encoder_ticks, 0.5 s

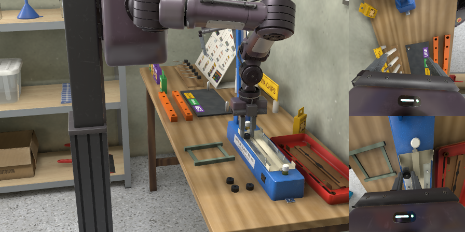R joints 87 17 -119 98 -61 -7 -96, 403 -50 84, 0 0 -100, 100 -7 0, 22. L joints 133 79 -131 126 -74 3 -150, 412 304 280, 19 -11 -98, -94 27 -22, 110. Torso joints 794. Base. Camera -105 -1372 726, 18 91 -38, 98 -20 -1
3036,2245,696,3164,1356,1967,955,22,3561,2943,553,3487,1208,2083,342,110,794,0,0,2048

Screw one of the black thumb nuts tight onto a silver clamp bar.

2964,2283,802,3157,1272,1914,1631,0,3569,2942,559,3488,1199,2091,345,110,788,0,0,2048
